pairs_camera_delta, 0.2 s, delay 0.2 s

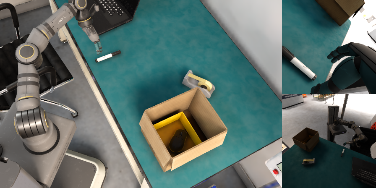R -210 -228 1401, -1 43 90, 47 80 -38, 67, tips 13 0 104, 18 79 105, 3 79 105. Camera 1238, 7 -47 -88

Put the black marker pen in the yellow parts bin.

position x=+6 y=+14 z=+17 grip=-13 thumb thumb_x=+0 thumb_y=+8 thumb_z=+0 index index_x=+0 index_y=-8 index_z=+0 middle middle_x=+0 middle_y=-9 middle_z=+0
